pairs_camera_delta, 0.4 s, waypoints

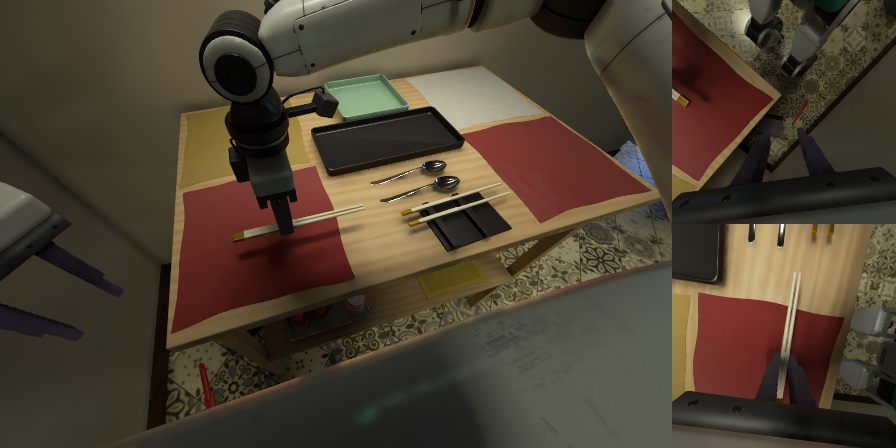R -89 -3 451, 0 59 81, 29 77 -56, 15. L -320 110 335, 0 58 81, -39 75 -54, 49. Base. Head -17 54. Camera 423, 0 -58 -81

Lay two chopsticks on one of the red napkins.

R: position x=-49 y=+7 z=+2 rotation rx=+0.1 ry=-0.2 rz=+0.1 grip=-5 | L: position x=-7 y=+3 z=+3 rotation rx=+0.0 ry=-10.1 rz=-14.0 | base forward=+0 left=+0 turn_left=+0.0
